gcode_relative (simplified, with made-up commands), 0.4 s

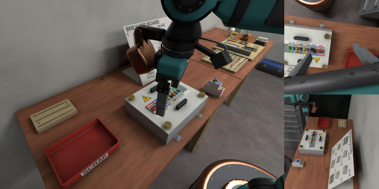R 539 89 216, 0 0 -100, 0 100 0, 110. Base. Camera 488 373 460, 31 -69 -66, -90 -43 3

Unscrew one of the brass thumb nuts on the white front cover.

G91 G1 X-4.0 Y-4.8 Z-28.9 A0.0 B0.1 C-38.0 S68.8
